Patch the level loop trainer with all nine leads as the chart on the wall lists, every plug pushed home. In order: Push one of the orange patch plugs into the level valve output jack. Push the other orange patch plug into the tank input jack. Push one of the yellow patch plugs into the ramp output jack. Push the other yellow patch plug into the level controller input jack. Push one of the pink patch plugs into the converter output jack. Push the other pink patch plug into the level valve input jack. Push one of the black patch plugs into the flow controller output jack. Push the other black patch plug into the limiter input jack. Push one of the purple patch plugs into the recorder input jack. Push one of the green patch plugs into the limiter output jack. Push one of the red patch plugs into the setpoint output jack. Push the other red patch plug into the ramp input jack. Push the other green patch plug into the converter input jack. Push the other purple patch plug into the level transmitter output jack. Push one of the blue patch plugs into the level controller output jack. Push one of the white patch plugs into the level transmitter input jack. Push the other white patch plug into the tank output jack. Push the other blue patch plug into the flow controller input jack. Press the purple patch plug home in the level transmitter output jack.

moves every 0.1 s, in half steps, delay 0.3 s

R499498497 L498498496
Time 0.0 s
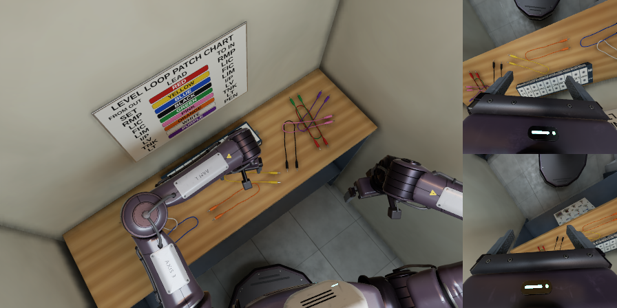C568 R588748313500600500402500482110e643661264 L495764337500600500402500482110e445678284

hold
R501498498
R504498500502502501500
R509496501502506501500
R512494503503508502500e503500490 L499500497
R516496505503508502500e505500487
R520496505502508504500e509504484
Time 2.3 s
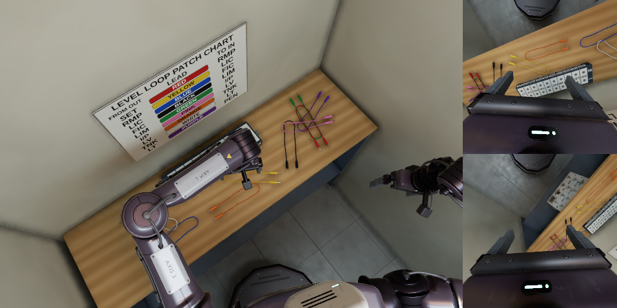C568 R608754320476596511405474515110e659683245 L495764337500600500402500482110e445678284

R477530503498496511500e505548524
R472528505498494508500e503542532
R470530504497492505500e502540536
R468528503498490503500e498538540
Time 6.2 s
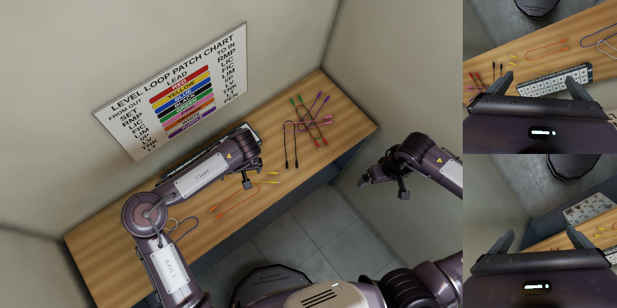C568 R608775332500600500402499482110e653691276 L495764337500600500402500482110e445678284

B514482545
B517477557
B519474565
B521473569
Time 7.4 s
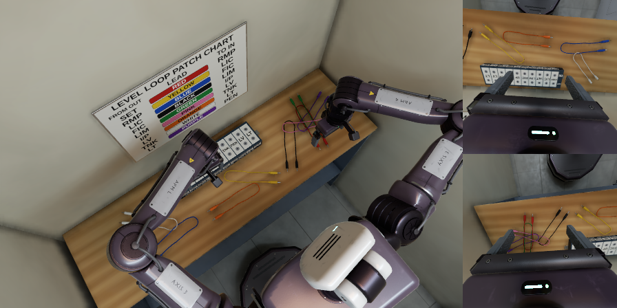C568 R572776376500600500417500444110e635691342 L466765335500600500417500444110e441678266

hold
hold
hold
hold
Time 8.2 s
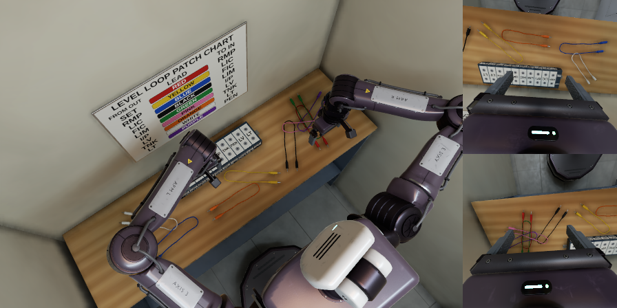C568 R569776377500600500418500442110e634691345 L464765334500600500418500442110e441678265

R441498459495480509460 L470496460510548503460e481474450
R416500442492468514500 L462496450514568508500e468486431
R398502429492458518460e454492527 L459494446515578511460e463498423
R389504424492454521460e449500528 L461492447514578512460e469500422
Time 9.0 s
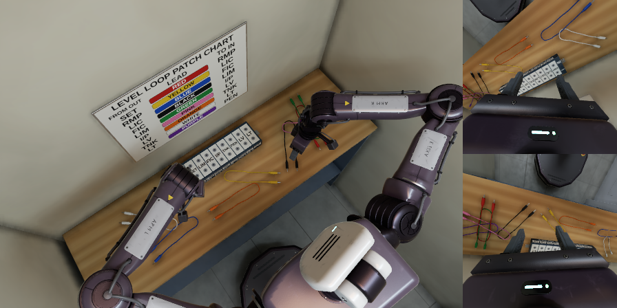C568 R542776360486599490446484417057e623688351 L453763320496599516401494511069e432673244

R388518426499456530500e426512524 L463494448512576528500e481546408
R390524427501458531500e422518519 L462494450509576528500e485556406
R391528428502458533500e418524517 L462494450507574532500e493564408
R395534430503458534500e416534514 L464494451508574535500e502570404
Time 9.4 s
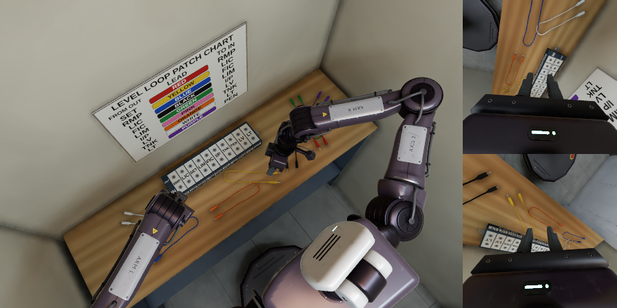C568 R520779346474595481477475406030e609689358 L446762311493596527421478557029e428675224

R397544434505458535500e416546509 L465496449509572537500
R403556437507460536500e413550503 L466496450508572539500
R413570443509462537500 L466498450506570542500
R424580452511464537500 L465500452505568544500
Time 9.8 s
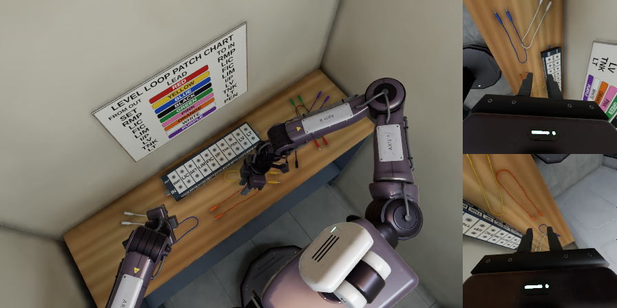C568 R493787328459586470519476405030e592694362 L436761299489591541478458588029e426689202

R447584467510470531500 L465506452504568546500
R469578482507478527500 L467508453504566549500
R488562493506486517500 L469512454505564551500
R500540500504494509500e483528493 L472520456502564552500
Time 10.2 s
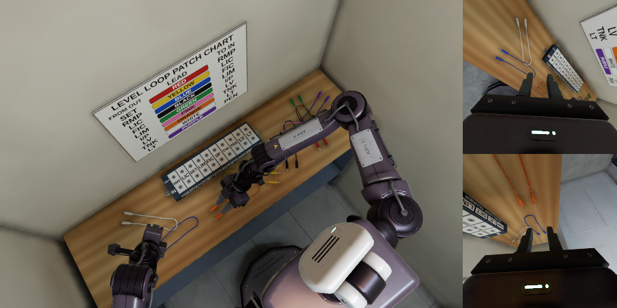C568 R474803316448576462550491414030e574707361 L427761288486584552538456582029e434707181

R502520504 L474530462501562554500
R502508504502500501500 L479540469502556552500
R502500501502500501500 L486538480503540539500
L496530491501520522500
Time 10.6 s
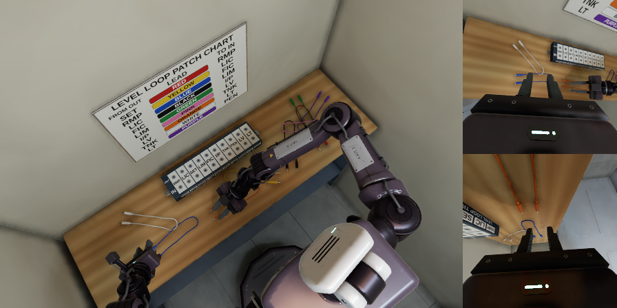C568 R471814314444572459558499419030e569718359 L421764279483577561580474555029e450724166

R503500502 L501516498498508511500
L504506500
hold
L503498499
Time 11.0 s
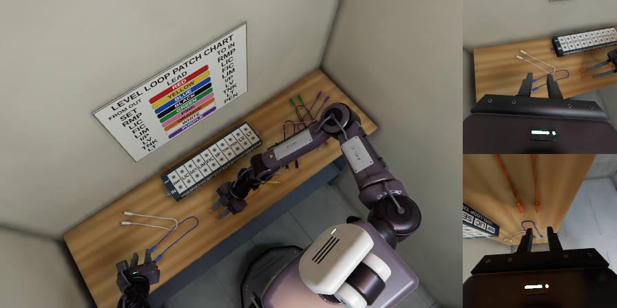C568 R471815314443572460558500419030e568718359 L417773275481571568596499527029e461729160

L503498499502500501500
L503498499
hold
hold
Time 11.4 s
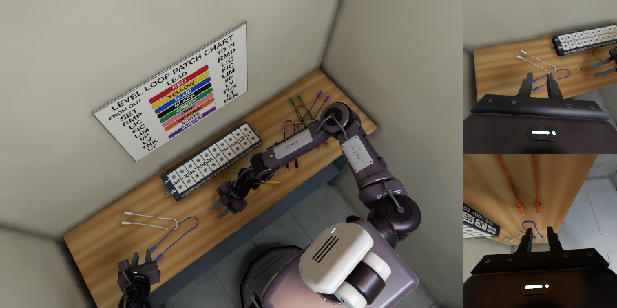C568 R471815315443572460558500419030e568718359 L417773275481571568596500527029e461728160

hold
R503498502 L504496500
R505500503 L505496499
L505496499
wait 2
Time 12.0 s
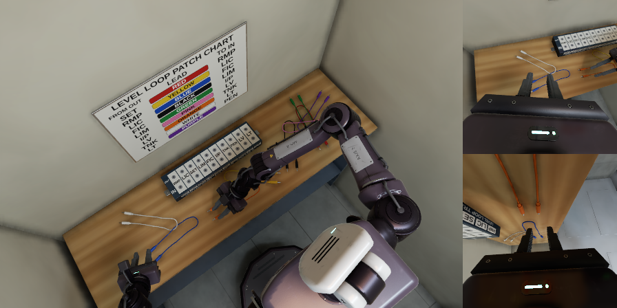C568 R471815315443572460558500419030e569718359 L417773275481571568596500527029e462729160

R503518499500504500493
R501538498500508500500
R502552497500508500500
R503554499
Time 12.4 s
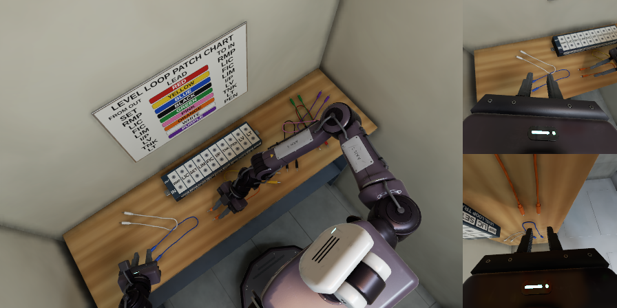C568 R471815315443572460558500418030e569718359 L417773275481571568596500527029e462729160

R504544500e486528488
R503526499e489516491
R503512499e491508495
R503504499
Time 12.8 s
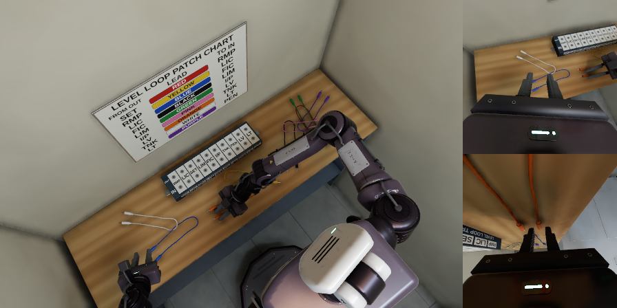C568 R471827315442572462554500416023e567726357 L417773275481571568596500527029e462729160

hold
R503504499500500500478
hold
hold
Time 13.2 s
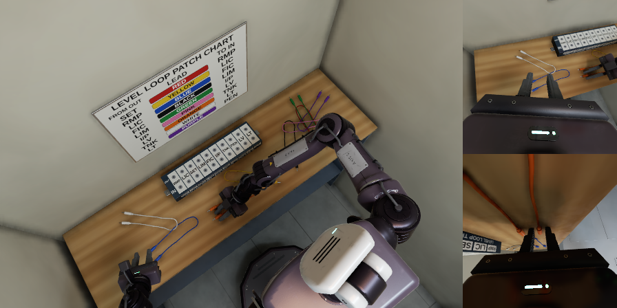C568 R471829315441572462554500416022e566728356 L417773275481571568596500527029e462729160

hold
hold
hold
hold
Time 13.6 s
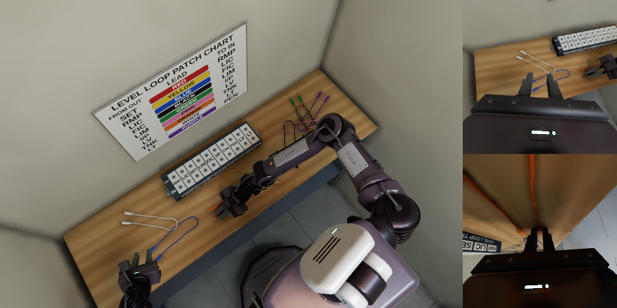C568 R471829315441571462554500416010e566728356 L417773275481571568596500527029e462729160

hold
R503484499502500501500
R504460500505496503500
R508422507514490508500
R515398513526484511500
R526388527538478515500e543418522
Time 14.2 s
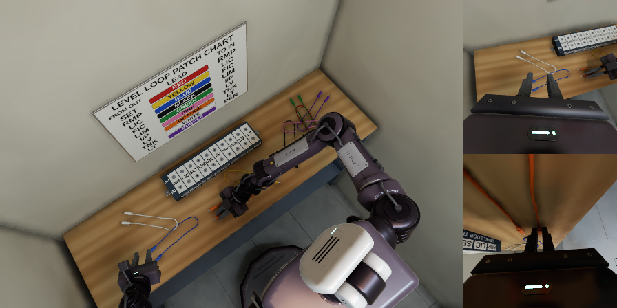C568 R471828315441572462554500416009e567727356 L417773275481571568596500527029e462729160

R537388540546472517500e558412520
R545390549550468517500e572420511
R551394552554468515500e579430504
R551398555555468513500
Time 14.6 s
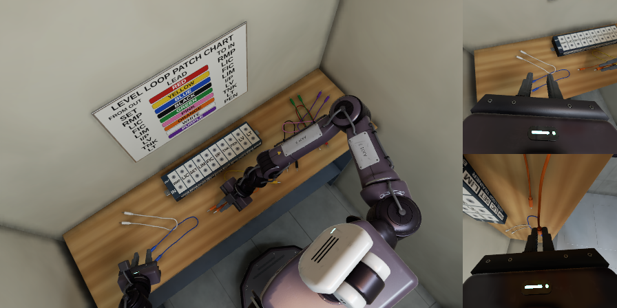C568 R474808318439574470563520425009e574712361 L417773275481571568596500527029e462729160

R553396556554466510500
R553396556553466508500
R551394555555466504500e584456475
R547392550556466502500
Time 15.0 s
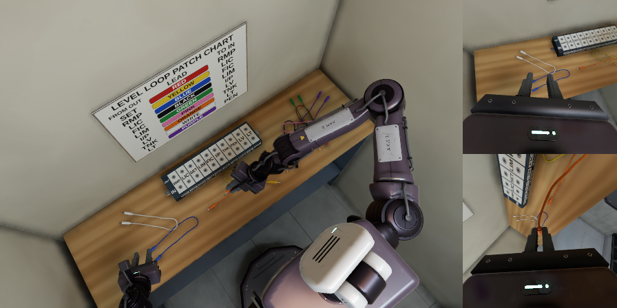C568 R486782331436576487574555461009e592695362 L417773275481571568596500527029e462728160

R544388548556466500500
R537384540554468499500
R525384528553468496500
R498394503556468491500e486432476
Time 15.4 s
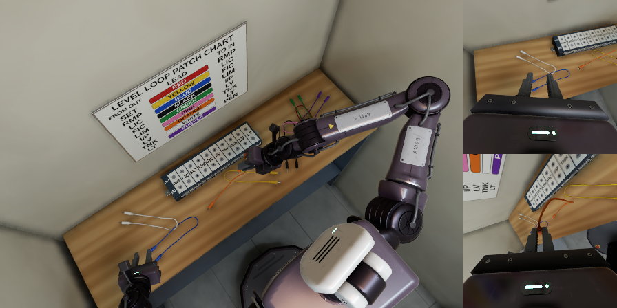C568 R497758342435576502576564507009e610685356 L417773275481571568596500527029e462729160

R468416475557466489500e440412479
R436456447558466487500e392406479
R416492426554470487500e350410471
R410510416549472487500e331422453
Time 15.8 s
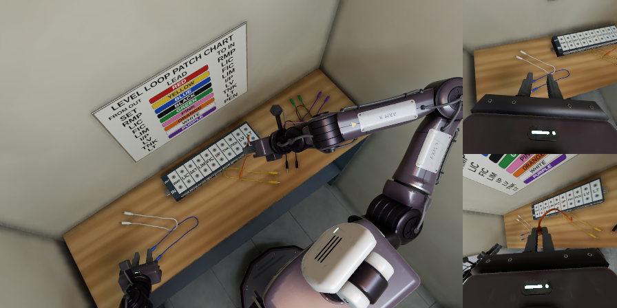C568 R499734346436575518572548550009e617674349 L418773275481571568596500527029e462729160

R412516417542476487500e334440436
R420530422534480489500e344468431
R436544435523486492500e368494440
R483568486512492495500e427518486
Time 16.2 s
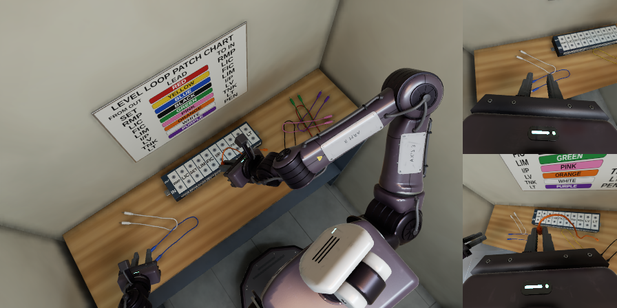C568 R480733331439572533560515578010e587655343 L417773275481571568596500527029e462729160

R532586541e485534530
R561590570e521540556
R568588574e531544557
R566586570
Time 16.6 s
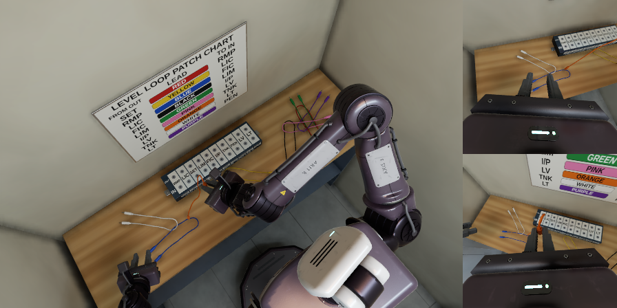C568 R469743321440570539554499584010e561652332 L417773274481571568596500527029e462729160

R560584567e558576575
R559582566e589612590
R562584568e620630581
R565586572499500502500e631628553
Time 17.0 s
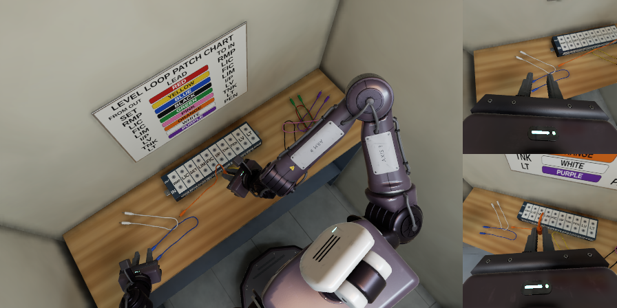C568 R484765339440570538553500584010e568662345 L417773275481571568596500527029e462729160

R564584574e629620524
R555582576e611610504
R542580580e586594492
R517570586e547580490 Le495502504
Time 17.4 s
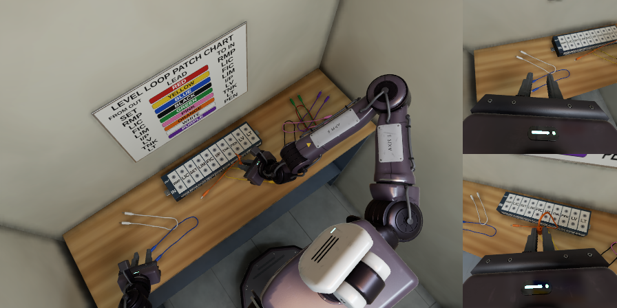C568 R497784354440571538554501584010e591688360 L417773275481571568596500527029e462728160

R491560592e501552498
R474544582e471530506
R469528565e458518508
R476516542
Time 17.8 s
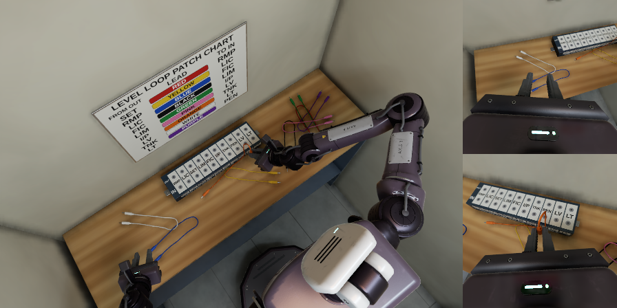C568 R504801372440570538554501584010e610709359 L417773275481571568596500527029e462729160

R486508524502500501500
R496504511
R500500504
hold
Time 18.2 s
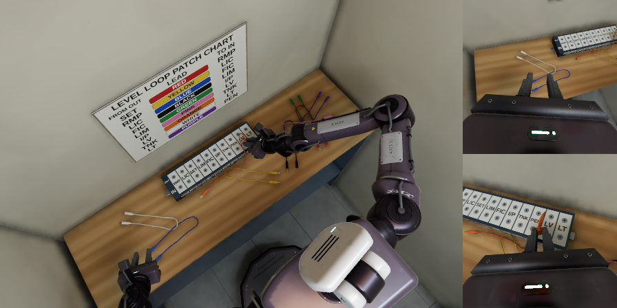C568 R499807385440570538554501584010e604713361 L417773275481571568596500527029e462729160

R500500500
hold
hold
hold
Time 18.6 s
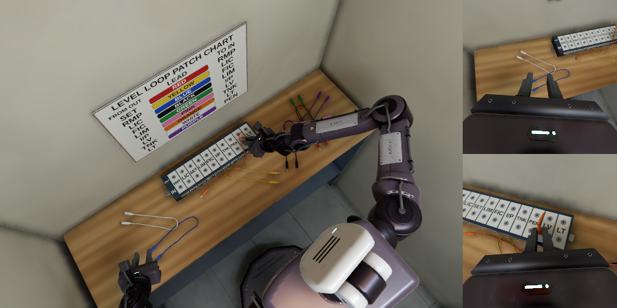C568 R498808387440570538554500584010e603714361 L417773275481571568596500527029e462729160

hold
hold
R504498498
hold
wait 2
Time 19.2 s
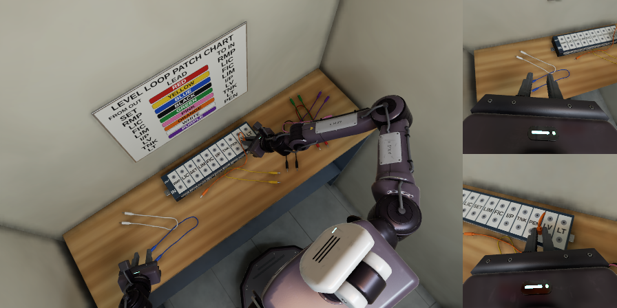C568 R498808387440570538554500584010e602714361 L417773275481571568596500527029e462729160

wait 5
R491500523
R481502549
R475508555
R474514549
R482514531
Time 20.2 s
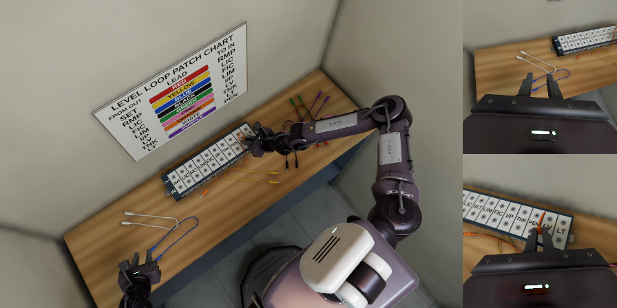C568 R497808389440570539554500584010e602714361 L417773275481571568596500527029e462729160

R490512513
R498508503
R503506499
R504508498
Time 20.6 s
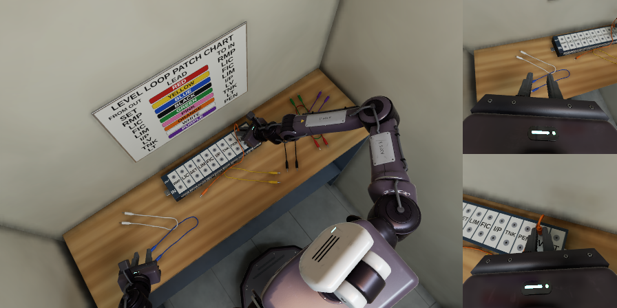C568 R492811399440570538554500584010e595717362 L417773275481571568596500527029e462729160

R503512499
R503514499
R504516498
R505512496
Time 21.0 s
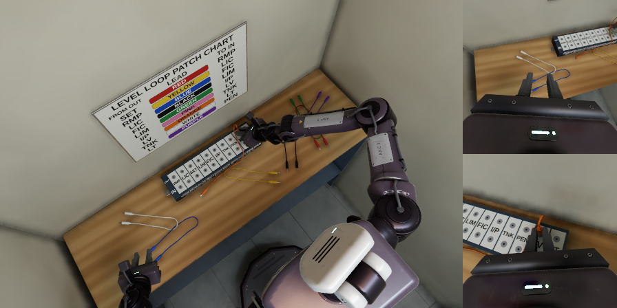C568 R491813400440570538554500584010e593718362 L417773275481571568596500527029e462729160

hold
hold
R505510496
R504514498
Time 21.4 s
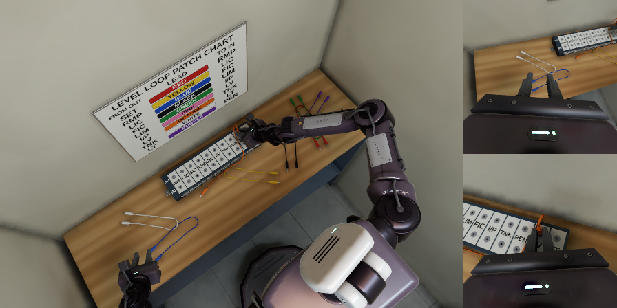C568 R491815400439569539554500584010e593719361 L417773275481571568596500527029e462729160

hold
hold
hold
R505516496
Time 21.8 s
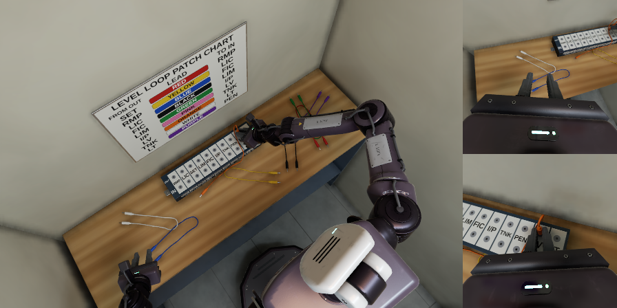C568 R491816400439569539554500584010e592720361 L417773275481571568596500527029e462729160

R505520496
R505524496
R505522496
R507520495
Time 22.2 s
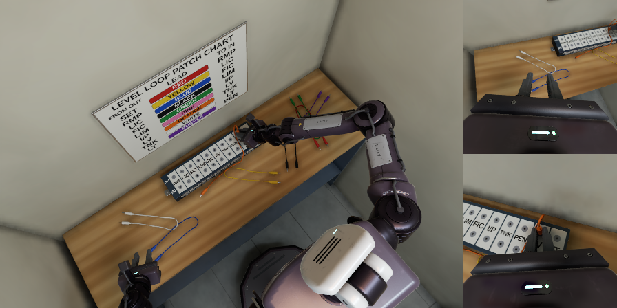C568 R491816400439569539554500584010e592720361 L417773275481571568596500527029e462729160

hold
R505520496
R504520498
R501512498
